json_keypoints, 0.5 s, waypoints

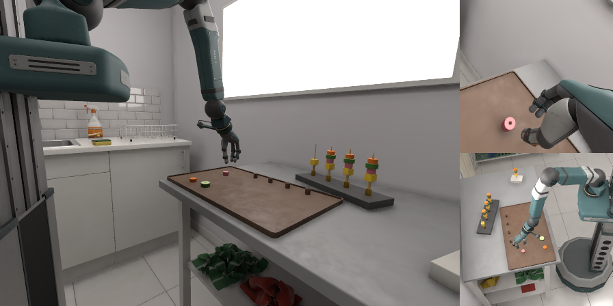R 520 284 81, 0 0 -100, 86 50 0, 30, tips 15 24 124, 24 69 126, 6 70 125. Base. Camera 185 -549 257, 37 92 -16, 93 -37 2
{"arm": {"points": [519.4, 284.1, 201.0, 497.9, 271.4, 80.9, 541.5, 296.8, 81.0], "thumb": [14.8, 24.1, 124.3], "index": [23.8, 69.2, 125.7], "middle": [6.5, 69.8, 125.3]}, "base": [0.0, 0.0, 0.000]}

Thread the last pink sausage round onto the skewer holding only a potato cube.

{"arm": {"points": [509.3, 290.5, 188.5, 488.0, 277.4, 68.5, 531.5, 303.6, 68.6], "thumb": [14.9, 24.3, 124.4], "index": [23.8, 68.8, 125.8], "middle": [6.5, 69.9, 125.2]}, "base": [0.0, 0.0, 0.001]}
